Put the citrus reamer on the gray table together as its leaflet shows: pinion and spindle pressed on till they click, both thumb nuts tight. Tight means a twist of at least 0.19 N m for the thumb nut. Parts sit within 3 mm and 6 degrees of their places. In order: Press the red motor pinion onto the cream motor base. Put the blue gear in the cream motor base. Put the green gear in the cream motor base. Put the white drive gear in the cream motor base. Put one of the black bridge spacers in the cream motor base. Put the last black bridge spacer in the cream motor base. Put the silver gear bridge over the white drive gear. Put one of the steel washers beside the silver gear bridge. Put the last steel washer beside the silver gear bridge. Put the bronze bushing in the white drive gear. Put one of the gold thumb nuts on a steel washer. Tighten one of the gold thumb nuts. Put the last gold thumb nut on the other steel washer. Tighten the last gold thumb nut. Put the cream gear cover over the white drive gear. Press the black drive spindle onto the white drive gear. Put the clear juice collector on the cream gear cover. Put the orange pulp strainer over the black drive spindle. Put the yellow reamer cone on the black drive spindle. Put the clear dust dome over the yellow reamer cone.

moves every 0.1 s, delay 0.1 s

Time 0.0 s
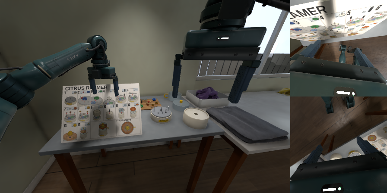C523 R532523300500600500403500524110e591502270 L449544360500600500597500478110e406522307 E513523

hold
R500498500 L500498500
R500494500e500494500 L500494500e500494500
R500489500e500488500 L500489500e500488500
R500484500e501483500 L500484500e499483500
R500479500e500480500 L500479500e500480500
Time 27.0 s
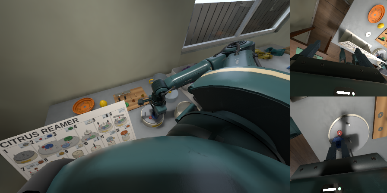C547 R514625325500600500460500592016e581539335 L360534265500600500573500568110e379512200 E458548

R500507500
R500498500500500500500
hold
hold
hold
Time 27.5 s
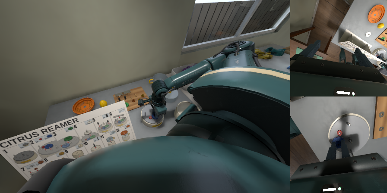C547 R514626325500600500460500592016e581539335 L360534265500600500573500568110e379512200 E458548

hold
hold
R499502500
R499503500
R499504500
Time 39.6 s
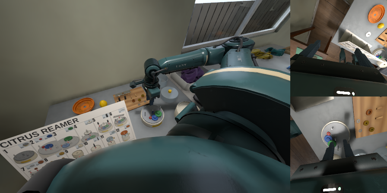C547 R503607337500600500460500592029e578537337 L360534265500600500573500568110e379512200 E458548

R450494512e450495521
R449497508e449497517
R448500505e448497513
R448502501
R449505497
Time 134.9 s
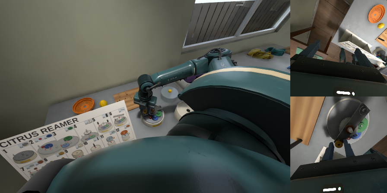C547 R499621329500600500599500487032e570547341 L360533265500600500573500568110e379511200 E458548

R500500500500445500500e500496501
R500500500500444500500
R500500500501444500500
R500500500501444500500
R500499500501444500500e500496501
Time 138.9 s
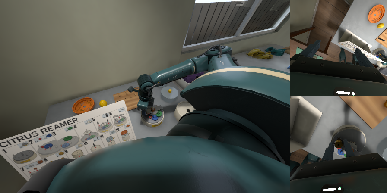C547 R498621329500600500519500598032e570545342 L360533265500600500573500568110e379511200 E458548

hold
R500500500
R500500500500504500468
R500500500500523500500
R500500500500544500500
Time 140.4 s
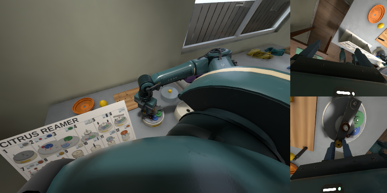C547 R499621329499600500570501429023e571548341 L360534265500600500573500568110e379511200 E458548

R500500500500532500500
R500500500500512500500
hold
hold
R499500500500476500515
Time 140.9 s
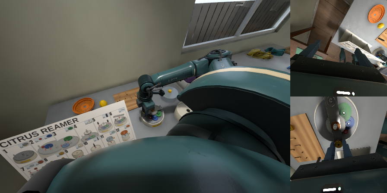C547 R499621329499600500546501411023e571549340 L360534265500600500573500568110e379511200 E458548

R499500500501453500508
R500500500501444500500
R500500500501444500500e497494502
R500500500501444500500
R500500501501444500500
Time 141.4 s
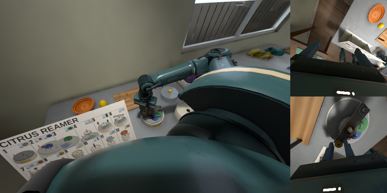C547 R498621329499600501599501487031e570547341 L360534265500600500573500568110e379511200 E458548

R501500500500445500500
R500500500501445500500
R500500500501444500500
R500500500501444500500
R500500500501444500500e498496501
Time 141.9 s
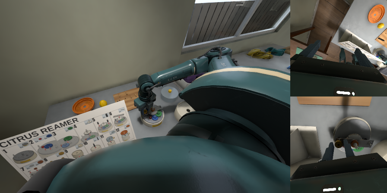C547 R499621329499600500562500579031e570546341 L360533265500600500573500568110e379511200 E458548

R500500500501448500500
R500500500500467500500
R500500500500488500500
R500500500
hold
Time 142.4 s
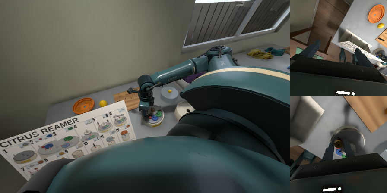C547 R499622329499600500516500599031e570546341 L360534265500600500573500568110e379512200 E458548

R500500500500504500469
R500500500500523500500
R500500500499544500500
R500500500499554500500
R500500500499556500500e501500500
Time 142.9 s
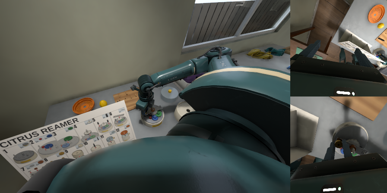C547 R499622329499600500556500583024e570546341 L360534265500600500573500568110e379512200 E458548

R500500500499556500500
R500500500499556500500
R500500500499556500500
R500500500499556500500
R500500500499556500500e500500500
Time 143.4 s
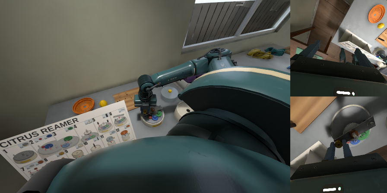C547 R499622329500600500599500484024e570548341 L360534265500600500573500568110e379511200 E458548

R500500500499556500500
R499500500499556500500
R499500500499553500500
R499500500500533500500
R499500500500512500500
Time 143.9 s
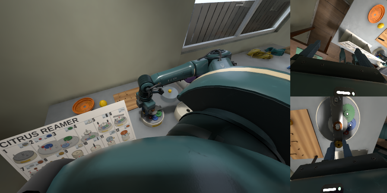C547 R499622329500600500548500412024e570549340 L360534265500600500573500568110e379511200 E458548

hold
hold
R499500500500477500514
R499500500500453500508
R500501500500444500500e499494502
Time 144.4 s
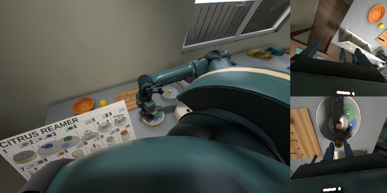C547 R498622329500600500573500431032e570549341 L360534265500600500573500568110e379511200 E458548

R500500500501444500500
R501500500501444500500
R500500500501444500500
R500500500501444500500
R500500500500444500500
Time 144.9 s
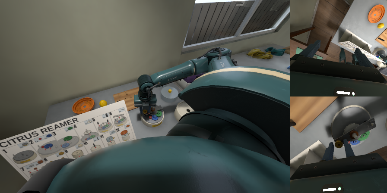C547 R498621329500600501596500528032e570547341 L360533265500600500573500568110e379511200 E458548

R500500500500444500500e500495501
R500500500501445500500
R500500500501444500500
R500500500500448500500
R500500500500467500500
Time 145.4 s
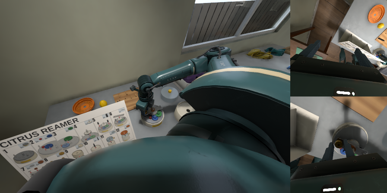C547 R498622329500600500527500596032e569546342 L360534265500600500573500568110e379512200 E458548

R501500500500488500500
hold
R500500500
R500500500500504500468
R500500500500523500500
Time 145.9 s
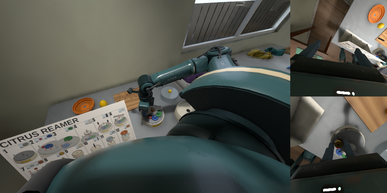C547 R499622329500600500518500598031e570546341 L360534265500600500573500568110e379512200 E458548

R500500500500544500500e500501500
R500500500500554500500
R500500500499556500500
R500500500499557500500
R500500500499557500500e500500500
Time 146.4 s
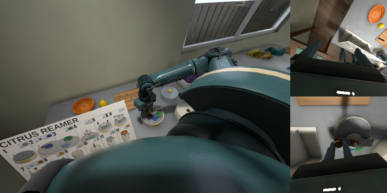C547 R499622329500600500590500543023e570547341 L360534265500600500573500568110e379511200 E458548

R500500500499556500500
R500500500499556500500
R500500500499556500500
R500500500499556500500
R500500500500556500500
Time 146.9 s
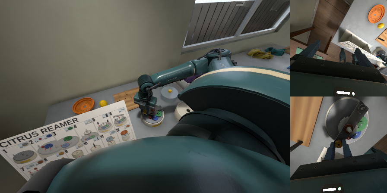C547 R499622329500600500583500444023e570548341 L360533265500600500573500568110e379511200 E458548

R500500500500552500500e500500500
R499500500500533500500
hold
hold
hold
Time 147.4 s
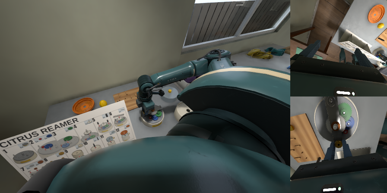C547 R499622329500600501546501411023e570549341 L360534265500600500573500568110e379511200 E458548

R500500500500477501514
R500500500500454500508
R500500500501444500500
R500501500501444500500
R500500500501444500500e497494502
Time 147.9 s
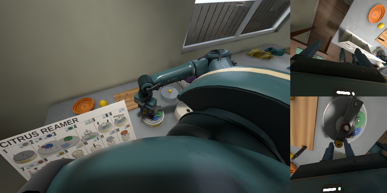C547 R499622329499600500590501457031e570548341 L360534265500600500573500568110e379511200 E458548

R500500500500445500500
R499500500500444500500
R500500500501444500500
R500500500501444500500
R501500500501444500500
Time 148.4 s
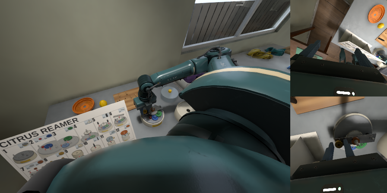C547 R498622329500600500577500564031e570546341 L360533265500600500573500568110e379511200 E458548

R500500500501444500500
R500500500501448500500e500496501
R500500500500467500500
R500500500500488500500
R500500500500498500500
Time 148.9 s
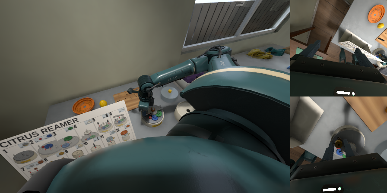C547 R499622329500600500517500599031e569546342 L360534265500600500573500568110e379511200 E458548

hold
R500500500500504500469
R500500500500523500500
R500500500499544500500
R500500500499554500500
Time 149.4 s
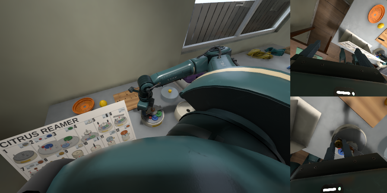C547 R499622328500600500547500588024e570546341 L360534265500600500573500568110e379512200 E458548

R500500500499556500500e500500500
R500500500499556500500
R500500500499556500500
R500500500499555500500
R500500500499555500500
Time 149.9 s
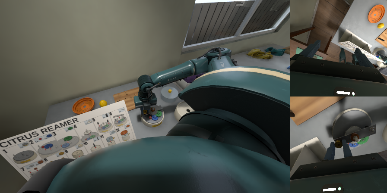C547 R499622329500600500599500515024e570547341 L360534265500600500573500568110e379511200 E458548

R500500500500556500500
R500500500500556500500e500500500
R499500500499556500500
R499500500499552501500
R499500500500533501500
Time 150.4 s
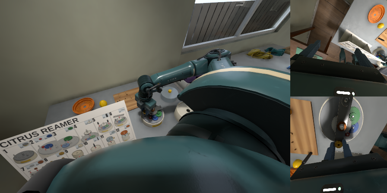C547 R499622329500600500556500417024e570549341 L360534265500600500573500568110e379512200 E458548

R499500500500512500500
hold
hold
R499500500500477500515
R499500500500454500508
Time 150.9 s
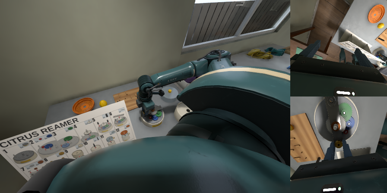C547 R499622329500600500550500413024e570549341 L360534265500600500573500568110e379512200 E458548

R500500500501444500500
R501500500501444500500e500493502
R501500500501445500500
R500499501500445500500
R500500500500444500500
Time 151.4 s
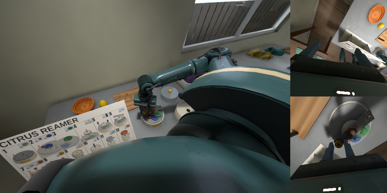C547 R499622329500600500600500507032e570547341 L360533265500600500573500568110e379511200 E458548

R500500500501444500500
R500500500501444500500
R500499500501444500500
R500500500500445500500e500496501
R500500500500448500500
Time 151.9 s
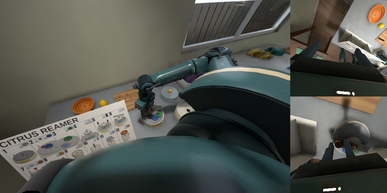C547 R499622329500600500545500589032e570546341 L360533265500600500573500568110e379511200 E458548

R500500500500467500500
R500500500500488500500
hold
hold
R500500500500524500468
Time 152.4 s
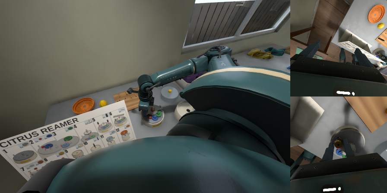C547 R499622329500600500516500599032e569546342 L360534265500600500573500568110e379511200 E458548

R500500500500547500500
R500500500500556500500e500501500
R500500500499555500500
R500500500499555500500
R500500500499556500500
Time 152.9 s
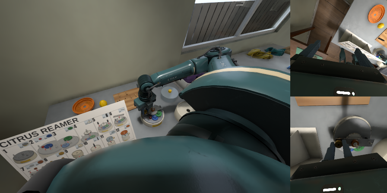C547 R499622329500600500590500544024e570547341 L360534265500600500573500568110e379511200 E458548

R500500500500556500500e500501500
R500500500500556500500
R500500500499555500500
R500500500499556500500
R499500500499556500500
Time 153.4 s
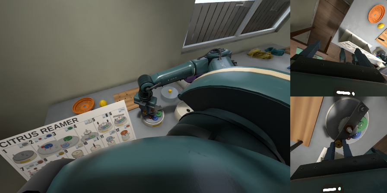C547 R499622329500600500583500445024e570548341 L360533265500600500573500568110e379511200 E458548

R499500500499552500500e500500500
R499500500499533500500
R499500500500513500500
hold
hold
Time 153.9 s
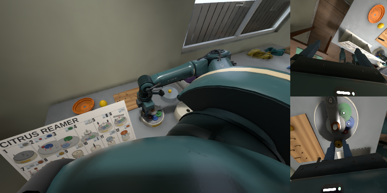C547 R499622329500600500546500411024e570549341 L360534265500600500573500568110e379512200 E458548

R499500500500476501514
R499500500500453501508
R499500500501443500500
R500500500501444500500
R501500500501444500500e499496501
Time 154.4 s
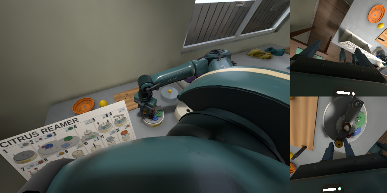C547 R498622329500600500594500466032e570548341 L360534265500600500573500568110e379512200 E458548

R501500500501444500500
R500500500501444500500
R500500500501444500500
R500500500501444500500e498494502
R500500500500445500500
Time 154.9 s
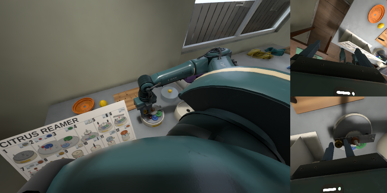C547 R499622329500600501577500564032e570546341 L360533265500600500573500568110e379511200 E458548

R499500500500444500500
R500500500501448500500
R500500500501467500500
R500500500500488500500
R500500500
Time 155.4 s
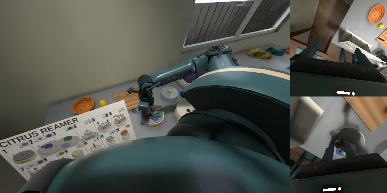C547 R498622329500600500516500599032e569545342 L360533265500600500573500568110e379511200 E458548

hold
R500500500500504500468
R500500500500523500500
R500500500499544500500
R500500500499554500500
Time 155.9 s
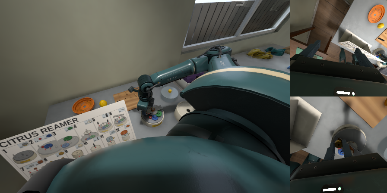C547 R498622329500600500548500588024e570546341 L360533265500600500573500568110e379511200 E458548

R500500500499555500500e501499500
R500500500499556500500
R500500500499556500500
R500500500499556500500
R500500500499556500500
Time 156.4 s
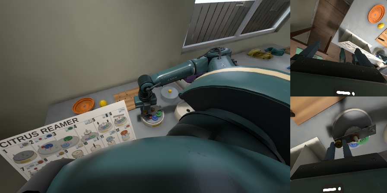C547 R499622329500600500600500504023e570547341 L360534265500600500573500568110e379511200 E458548

R500500500499556500500
R499500500499556500500
R499500500499556500500e499501500
R499500500499552500500
R499500500500532500500
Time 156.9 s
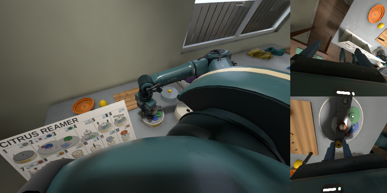C547 R499622329500600500556500417023e570549341 L360534265500600500573500568110e379511200 E458548

R499500500500512500500
hold
hold
R499500500500477500514
R499500500500453500508
